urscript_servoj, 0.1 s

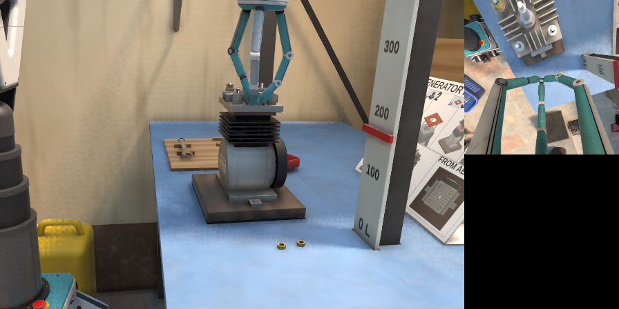R joints 101 56 -85 82 -88 101 -106, 578 -320 1008, 0 0 -100, 68 -73 0, 10, tips 0 -11 199, 10 5 199, -10 6 199. Torso joints 312. Camera 443 -1052 1121, 13 95 -29, 99 -12 5
servoj([1.7574, 0.9753, -1.4813, 1.4386, -1.5301, 1.7670, -1.8538])
rq_move(240)
set_thumb([0.000, -0.011, 0.199])
set_index([0.010, 0.005, 0.199])
set_middle([-0.010, 0.006, 0.199])
set_torso([0.312])

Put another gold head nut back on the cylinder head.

servoj([1.8080, 0.8176, -1.4514, 1.3212, -1.5171, 1.8381, -2.3823])
rq_move(255)
set_thumb([0.000, -0.010, 0.199])
set_index([0.007, 0.004, 0.198])
set_middle([-0.008, 0.004, 0.199])
